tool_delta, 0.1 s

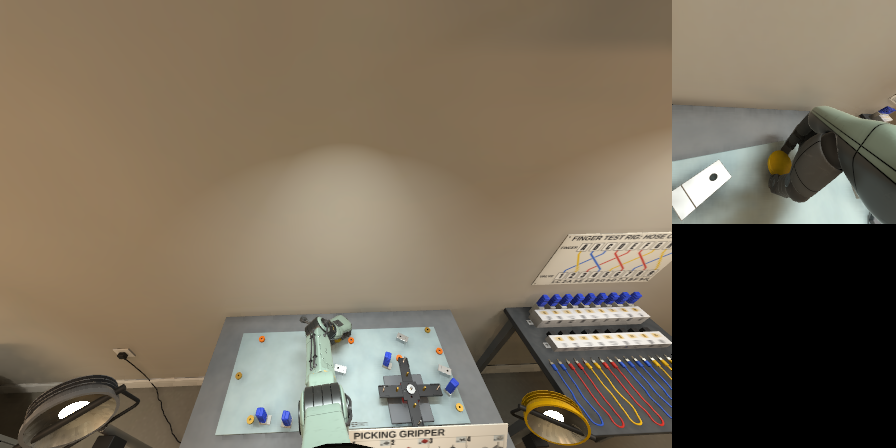R 6 1038 563, 0 100 0, 70 0 72, 22, tips 19 27 149, 20 83 150, 8 53 86, -13 49 76. Base. Camera 1069, 0 60 80, 100 0 0

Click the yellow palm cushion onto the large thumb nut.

R500500501500500500485t501520495i503479495m500500496r500500498 B500500500
